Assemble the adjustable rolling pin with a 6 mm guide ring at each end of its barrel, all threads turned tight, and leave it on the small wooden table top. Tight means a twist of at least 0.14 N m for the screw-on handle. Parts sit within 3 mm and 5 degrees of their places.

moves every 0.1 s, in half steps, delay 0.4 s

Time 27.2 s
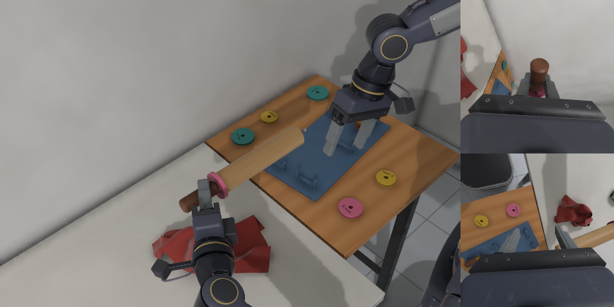C545 R544663412474595485418470452073e629572423 L476662390487500599500400500027e540677280

R515554505520466504500e481514504
R515554505520466504500e479514502
R515554505517466505500
R516552503517466505500
R518554503519466506500
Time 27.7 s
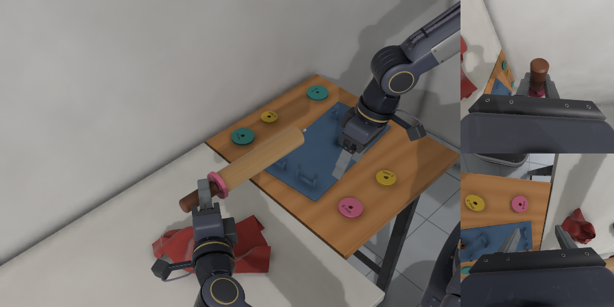C545 R547678413473596492439477424073e625574424 L476661390487500599500400500027e540677280

R515554505519466506500
R513548505515470505500
R511538504513474505500
R510528502511480504500
R506518499508486502500
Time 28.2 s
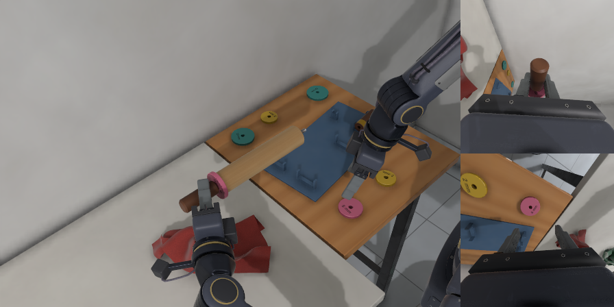C545 R551694414470595501470491405073e619578423 L476661390487500599500400500027e540677280

hold
R504500501
hold
hold
hold
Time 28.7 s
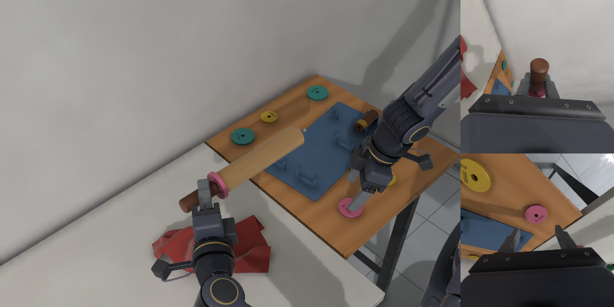C545 R552702415467594504488500401073e614581418 L476661390487500599500400500027e540677280

R502508500
R500518500
R500534500502500502500
R502544500
R504544501
R502534500
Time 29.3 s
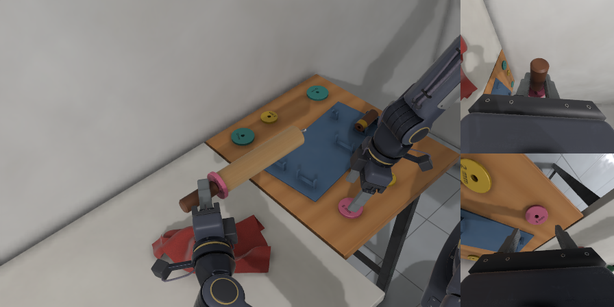C545 R553703415467594504488500401073e614581418 L476661390487500599500400500027e540677280

R502522500
R502512500
hold
hold
hold
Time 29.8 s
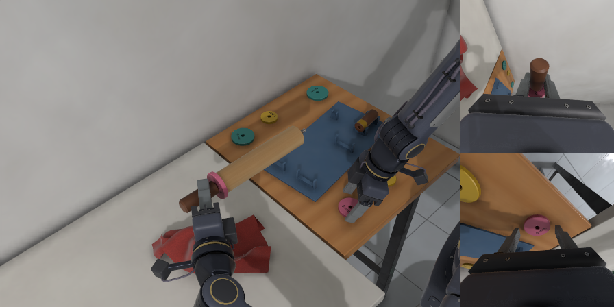C545 R552713415466594504488500401073e606587413 L476662390487500599500400500027e540677280

R502498498500502502460
R502498498500502502460
R504498501500500500460
R502498500
hold
R502500498500500500460
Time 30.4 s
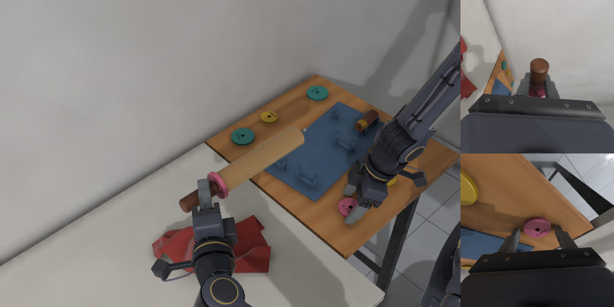C545 R552714415466594504487500401073e605588412 L476661390487500599500400500027e540677280

R504500499500500500490
R504500501500500500490
R502494500500500500490
R502488500
R502474500
R502462500498502500500
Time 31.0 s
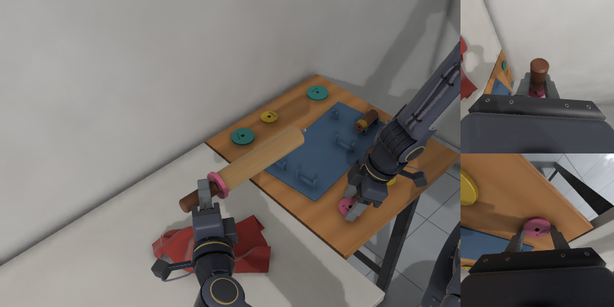C545 R552714415466594504487500401055e605588412 L476661390487500599500400500027e540677280

R502452500494506501500
R500452502487510502500
R499460506482514500500
R495466507474518499500
R495472507469522500500
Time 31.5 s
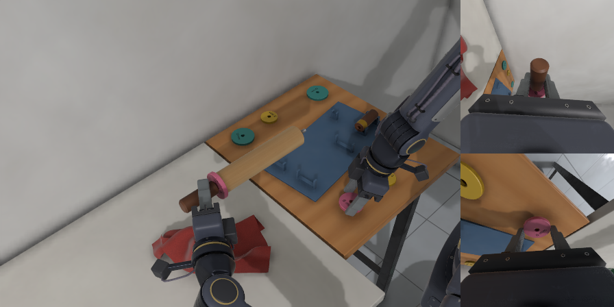C545 R552708415466594504486499401055e608585415 L476661390487500599500400500027e540677280

R492474509469524500500
R495474507469524500500
R494474509469524500500
R492474509469524502500
R492474509467526502500
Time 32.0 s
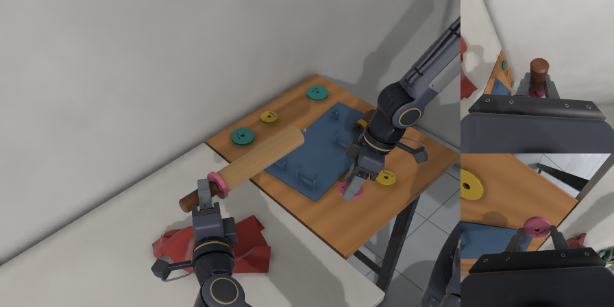C545 R551700417466594492473482405054e618583432 L476662390487500599500400500027e540677280

R492474509467524500500
R492474509467524500500
R494476509469524500500
R492474509471524500500
R492472511469524500500
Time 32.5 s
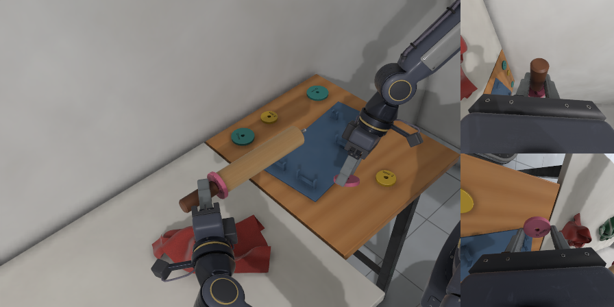C545 R548693419461588472451455425054e626587448 L476661390487500599500400500027e540677280

R492472511469524502500
R494474511469524502500
R492474511469526500500
R492472511467526500500
R492472511469524500500
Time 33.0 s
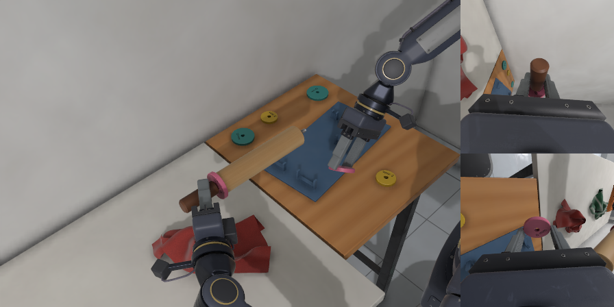C545 R546686422454579458438438452054e633593459 L476662390487500599500400500027e540677280

R492472511469524502500
R491472513469524502500
R491472513467524500500
R491472513469524500500
R491472513469524500500
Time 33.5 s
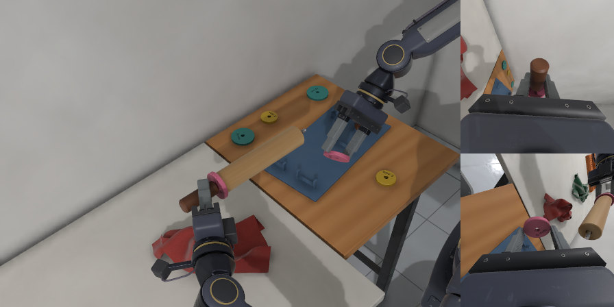C545 R543680425444566450430430486054e640599467 L476661390487500599500400500027e540677280

R491472513469524502500
R491472513469524502500
R493472515469526500500
R493472515469524500500
R491472515469524500500
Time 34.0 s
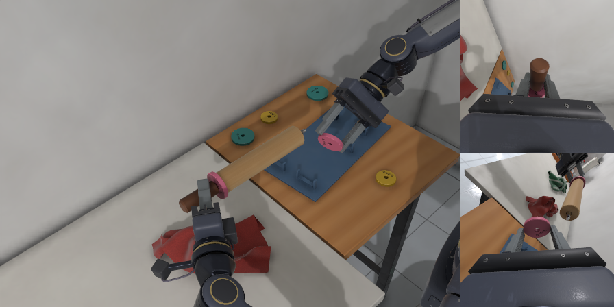C545 R540673428434553447431430518054e647605473 L476662390487500599500400500027e540677280

R491474515471522500500
R493476513475520501500
R498482510479516502500
R499486506485512501500
R499492504492506500500
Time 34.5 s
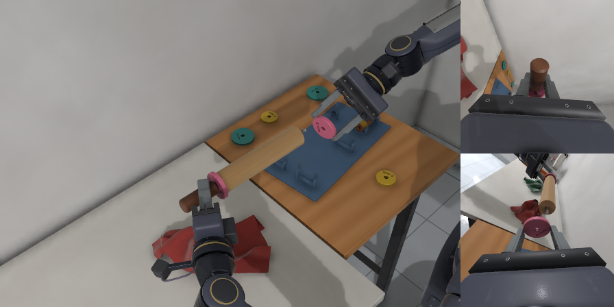C545 R537666432421537451439442554054e652612478 L476662390487500599500400500027e540677280

hold
hold
hold
hold
hold
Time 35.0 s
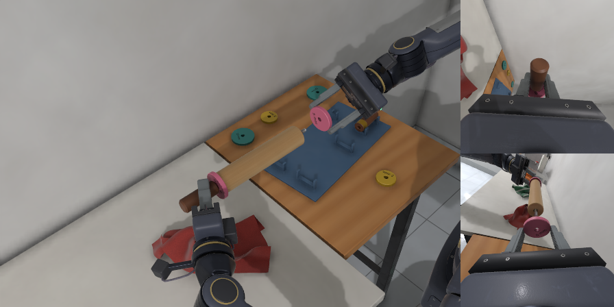C545 R535663434416530455446450568054e655617480 L476661390487500599500400500027e540677280

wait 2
R497498493
R489498486
R476500477500502500500
R469502471
R469500471
R472500474
R476498479
R480498480
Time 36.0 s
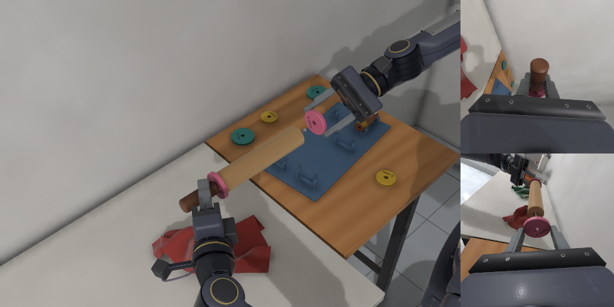C545 R531663431416530456446450568054e652618480 L476662390487500599500400500027e540677280

R486498487
R491498492
R499498496
hold
R502498498500500502500
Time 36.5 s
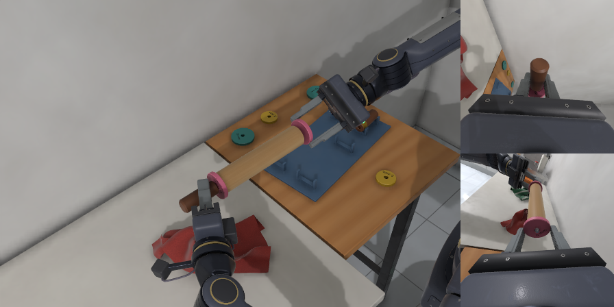C545 R524663425416530456446451568054e643620478 L476662390487500599500400500027e540677280

hold
hold
R504498499500500500519
R504498499
hold
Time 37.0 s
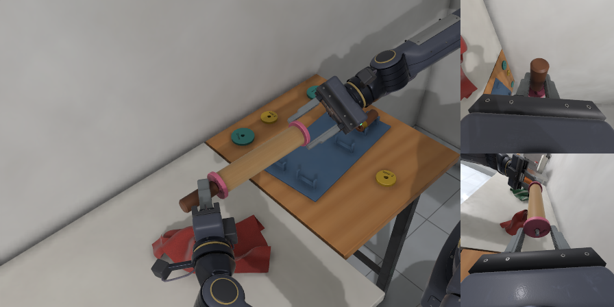C545 R523663424415530456447450568054e642620478 L476661390487500599500400500027e540677280

hold
hold
hold
R504498501
R511498506
R522500514
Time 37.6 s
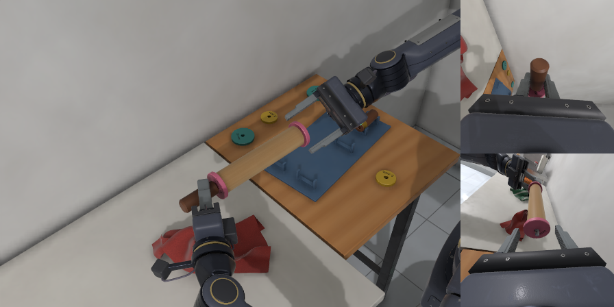C545 R523663424415530456447450569073e642621478 L476662390487501599500400501027e540677280

R537506530501500496500
R550512545500500490476
R564524559500502482500
R570536571501500476500e544438486
R572544578502500470500
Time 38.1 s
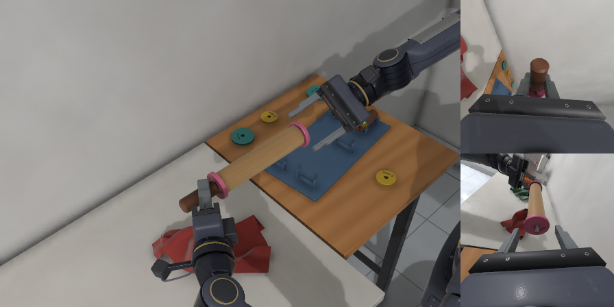C545 R525663425415530456447450568073e644620479 L476662390487501599500400501027e540677280

R574548580501500465500
R576548580501502464500
R575550582501502464500
R575550582501500464500
R577552585501500464500
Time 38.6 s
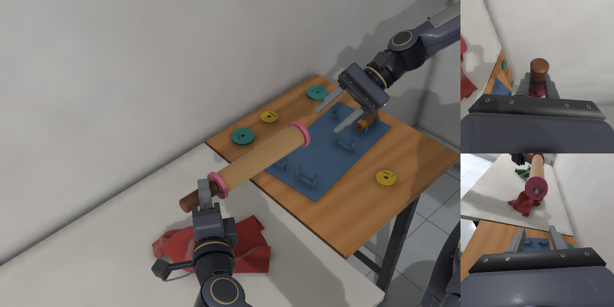C545 R542672443423547457438462569050e655607476 L476662390487501599500400501027e540677280

R574552580501500465500
R574556578501500465500
R564552566502500468500
R554548556502500472500
R537536540502500482500
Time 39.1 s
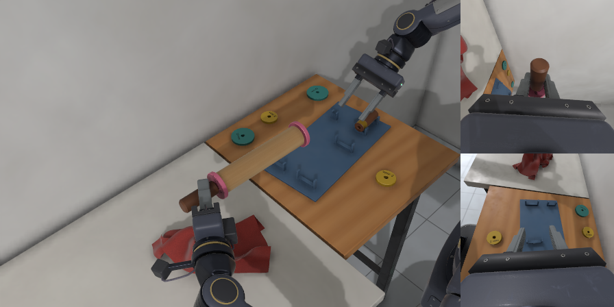C545 R561685465441569458430483569049e655597470 L476662390487501599500400501027e540677280

R524524525500500488500
R514510511
R506502501
hold
hold
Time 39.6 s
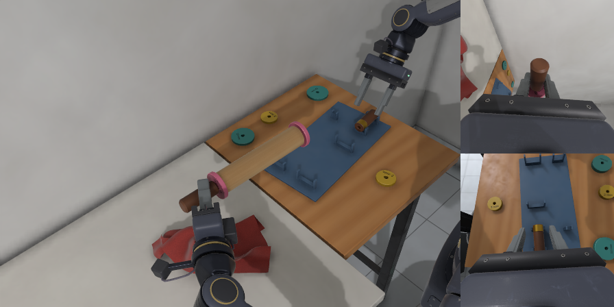C545 R574697480459581458428499569049e650600471 L476662390487501599500400501027e540677280

R502498500
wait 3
R502508500
R502518500
R502534500e497526514
R500542500e495532515
R500542502e491530513
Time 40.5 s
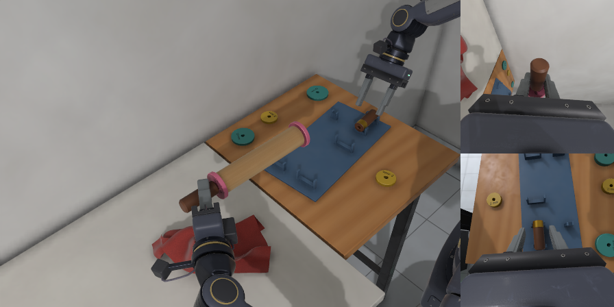C545 R575698481460582458428500569049e649600471 L476662390487501599500400501027e540677280

R502534500e492524511
R502522500e496516507
R502512500502500500500
hold
hold
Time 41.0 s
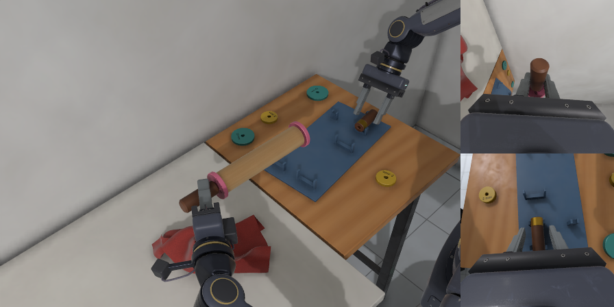C545 R575707481460582458428500569049e647606474 L476662390487501599500400501027e540677280

hold
R502498498500500500460
R502498498500500500460
R502498500500500500460
hold
R502498498500500500460
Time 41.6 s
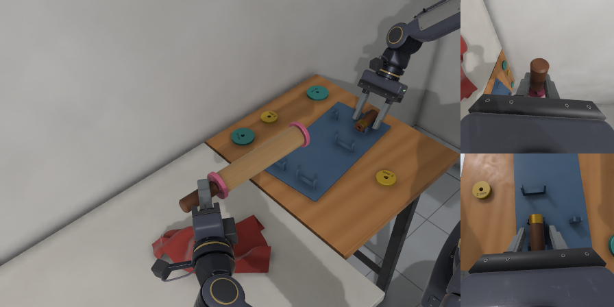C545 R575710481460582459428500569049e647608475 L476662390487501599500400501027e540677280

hold
hold
hold
R502496500
R502488500
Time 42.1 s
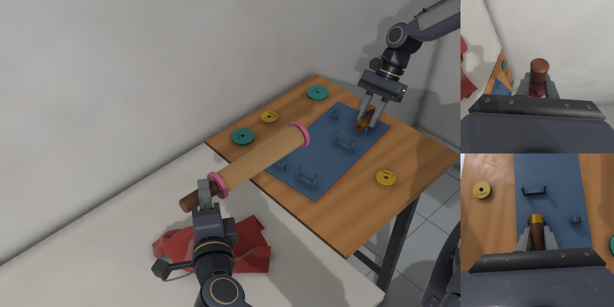C545 R575710481461582459428500569026e647608475 L476662390487501599500400501027e540677280

R502476498
R501460496
R492450488502502502500
R482442476505502505500
R469442461509504508500
R458444447512504511500
R449446437514504513500
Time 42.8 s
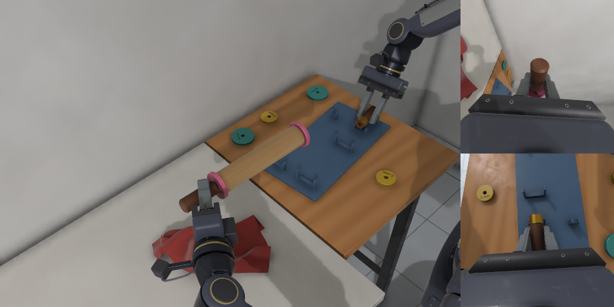C545 R575706481461582459428500569026e647605474 L476662390487501599500400501027e540677280

R444444432515506515500
R444446432515506515500
R443446430515506515500
R446448432513506515500
R445446430515506515500
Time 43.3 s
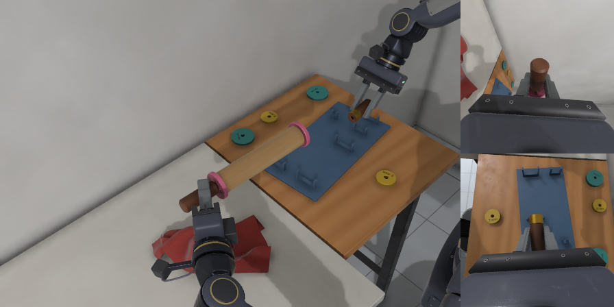C545 R567693472454582466430491571026e648592466 L476662390487501599500400501027e540677280

R444446432516506513500
R445444430516506513500
R450450435514506513500
R452452442514506513500
R464464454510504510500
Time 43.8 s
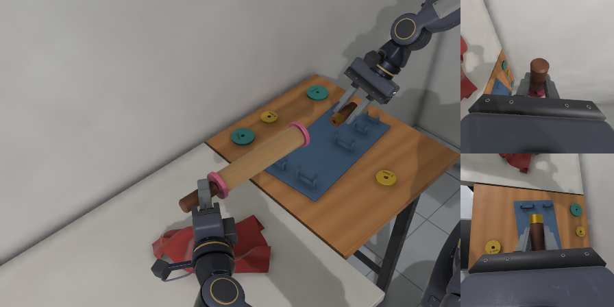C545 R550678452441579481437470572026e644581454 L476662390487501599500400501027e540677280

R478474469507502507500
R491486484
R497492493502500502500
hold
hold
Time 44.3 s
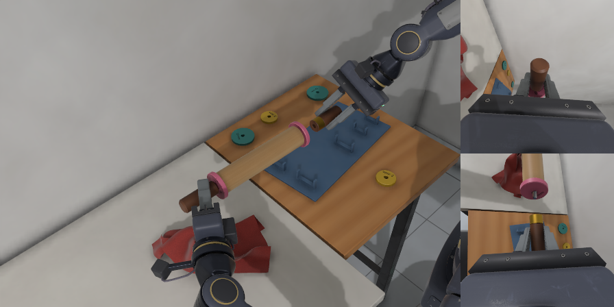C545 R537666436432573493445455570026e637573436 L476662390487500599500400501027e540677280

hold
R504500501
hold
hold
hold
R500498498
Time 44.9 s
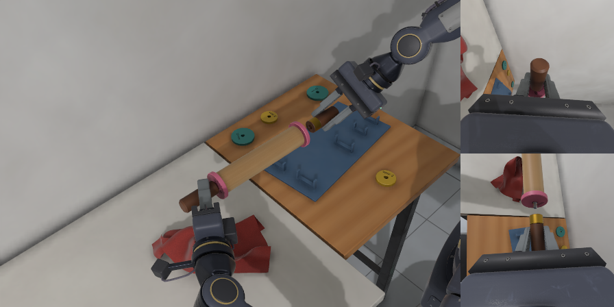C545 R535664434431572495446453570026e636572434 L476662390487501599500400501027e540677280

R499496496
R496496491500500498500
R494496491
R490496488
R488496489
R490496490498502500500
R494498491495502497500
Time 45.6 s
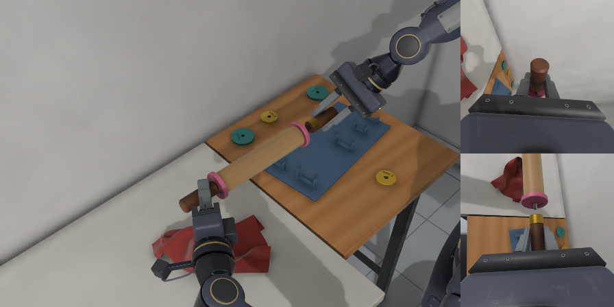C545 R534664433431572495446453570026e635572433 L476662390487501599500400501027e540677280

R497498493488500489500
R499500496481498484500
R502500498475500481500e488516520
R505500497473500480500
R505500497474500478500
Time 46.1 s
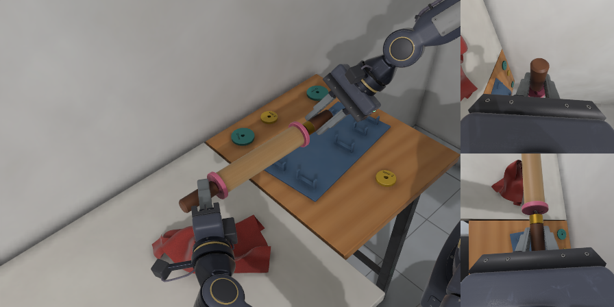C545 R531664431432573494446455571026e632572430 L476662390487501599500400501027e540677280

R505498497472500478500
R507498497472500478500
R506498499472500478500
R506498499472500478500
R506498501473500480500
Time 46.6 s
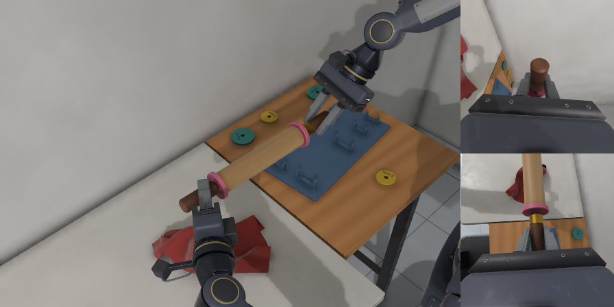C545 R531664430446581477440481577026e629576434 L476662390487501599500400501027e540677280

R506498501480500486500
R506498501487500491500
hold
hold
R505498503500500500500
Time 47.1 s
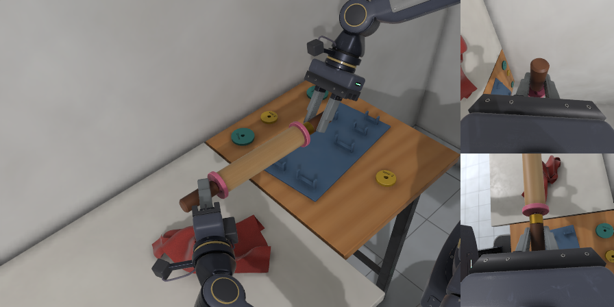C545 R532664429461582458439511578026e623582439 L476661390487501599500400501027e540677280

hold
R504498503
hold
hold
R504498503502500500513
hold
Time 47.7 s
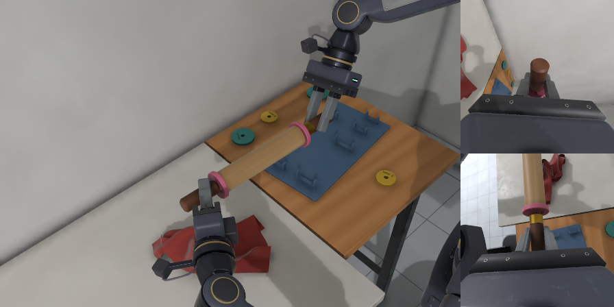C545 R532664429466580451440522577026e621585440 L476661391487501599500400501027e540677280

hold
hold
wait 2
R504498499500500502500
R504498499497500505500
R502498498494502509500
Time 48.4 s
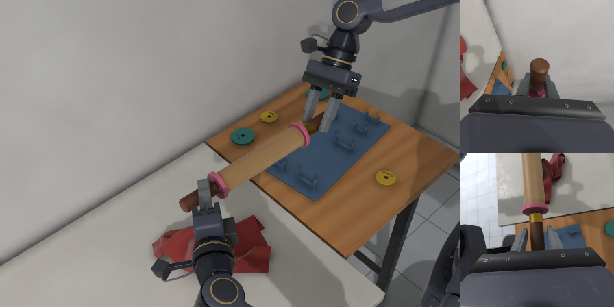C545 R532664430466580451440521577039e621585440 L476662390487501599501400501027e540677280

R502498500489504516500
R502498498484506521500
R502498498479508524500
R502496498478508528500
R502496500478508528500
R504496501480508529500
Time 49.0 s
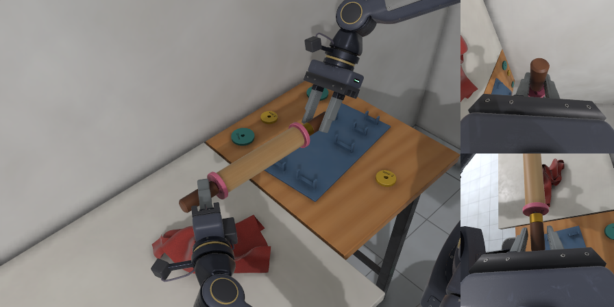C545 R532664430460576448439521577039e624585443 L476662390487501599501400501027e540677280

R504496501478508528500
R504496501478506528500
R504496501478506528500
R504496501478508528500
R506494501478508528500
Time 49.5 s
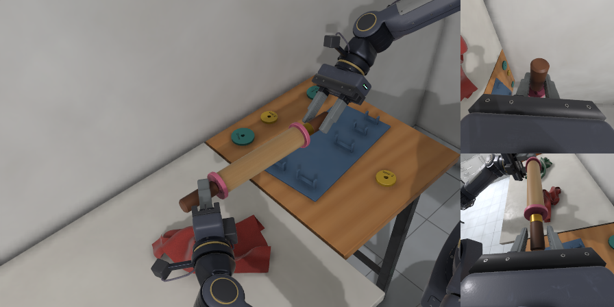C545 R532664429443556440440521577039e632590456 L476662390487501599501400501027e540677280

R505494503478508528500
R505494503480508529500
R505494503480506527500
R505496503486504520500
R505496503489504512500
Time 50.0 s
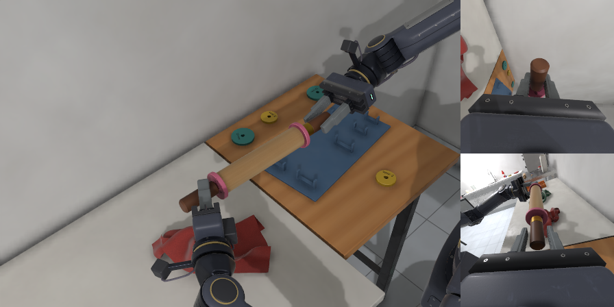C545 R532663430427525436440521577039e640605471 L476662390487501599501400501027e540677280

R504496501495502507500
R504498499
hold
hold
hold
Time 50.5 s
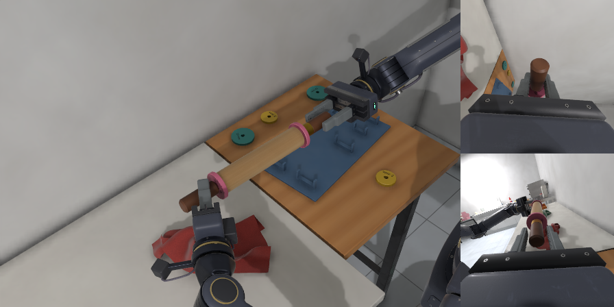C545 R533662431421501439440521577039e645622479 L476662390487501599501400501027e540677280

R502498498535500527500
R502498498571502555500
R504498501588502568500
R504500501588502568500e516542511
R502498500590500569500e520548512
R502498498589500567500
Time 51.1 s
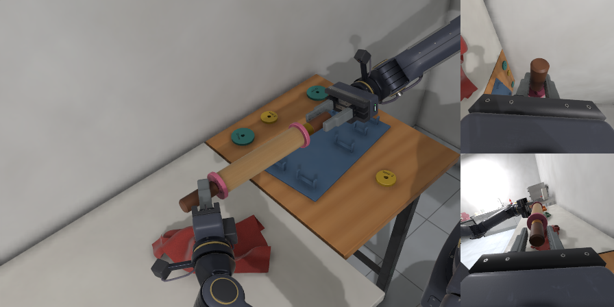C545 R533662431421499438439510578039e646624480 L476662390487501599501400501027e540677280

R504498499589502567500
R504500499588502568500
R502498500590500569500
R502498500589500567500
R504498499587500566500
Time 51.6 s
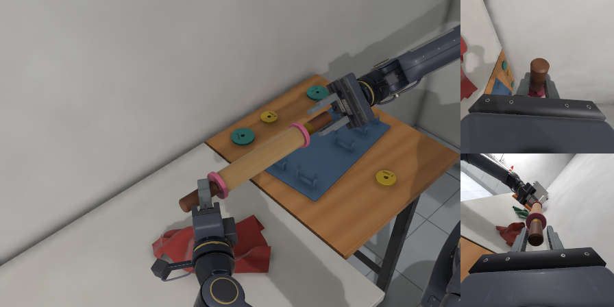C545 R533662431421499439458428555039e651635483 L476661390487501599501400501027e540677280

R504498499586500568500
R502498500588502568500
R502498500588502568500
R504498499588500568500
R504498499588500568500
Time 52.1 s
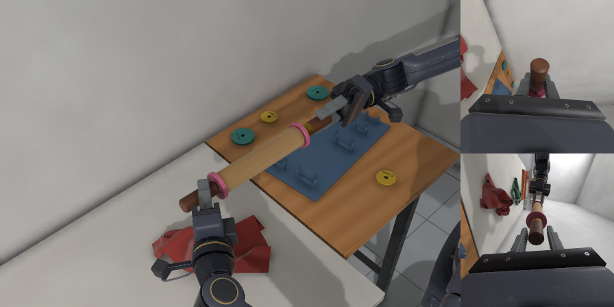C545 R533662431421500439515403481039e654647484 L476662390487501599501400501027e540677280

R502498498588502568500
R502498498589502567500
R502498498589502567500
R504498501588500568500
R504498501587500566500
